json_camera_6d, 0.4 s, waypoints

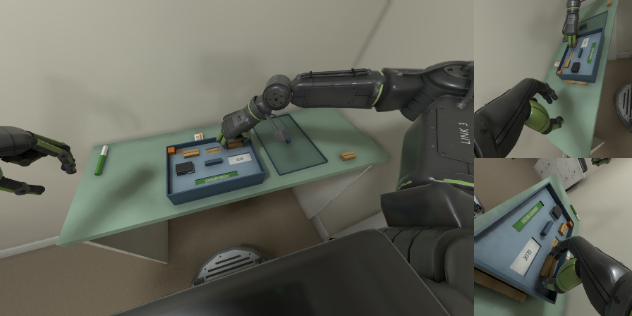R -8 -53 544, -4 34 94, -97 22 -12, 45, tips 14 16 124, 23 76 125, 6 76 125, -10 43 56, -22 41 51. L -354 37 302, 1 62 79, -47 70 -54, 37, tips 15 -21 124, 24 -73 125, 6 -73 125, -10 -40 66, -22 -39 60. Base. Head -15 52. Camera 1263, 0 -62 -79
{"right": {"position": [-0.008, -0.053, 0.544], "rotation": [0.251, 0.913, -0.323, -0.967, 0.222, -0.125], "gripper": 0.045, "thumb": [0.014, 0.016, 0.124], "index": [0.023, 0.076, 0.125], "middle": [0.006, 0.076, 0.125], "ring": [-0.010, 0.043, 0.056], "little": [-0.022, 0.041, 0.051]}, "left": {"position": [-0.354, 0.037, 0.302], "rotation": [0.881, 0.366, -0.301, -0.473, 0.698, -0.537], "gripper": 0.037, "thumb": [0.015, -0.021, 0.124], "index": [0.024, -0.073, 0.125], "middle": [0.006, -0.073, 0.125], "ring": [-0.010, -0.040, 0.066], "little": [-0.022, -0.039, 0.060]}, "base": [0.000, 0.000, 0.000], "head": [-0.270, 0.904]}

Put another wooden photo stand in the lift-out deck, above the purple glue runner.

{"right": {"position": [-0.011, -0.051, 0.548], "rotation": [0.251, 0.913, -0.322, -0.967, 0.222, -0.125], "gripper": 0.030, "thumb": [0.015, 0.036, 0.121], "index": [0.022, 0.067, 0.124], "middle": [0.006, 0.067, 0.123], "ring": [-0.010, 0.044, 0.055], "little": [-0.021, 0.041, 0.051]}, "left": {"position": [-0.354, 0.037, 0.302], "rotation": [0.881, 0.367, -0.300, -0.473, 0.698, -0.537], "gripper": 0.037, "thumb": [0.016, -0.021, 0.124], "index": [0.024, -0.073, 0.125], "middle": [0.006, -0.073, 0.125], "ring": [-0.010, -0.040, 0.066], "little": [-0.022, -0.039, 0.060]}, "base": [0.000, 0.000, 0.000], "head": [-0.270, 0.904]}
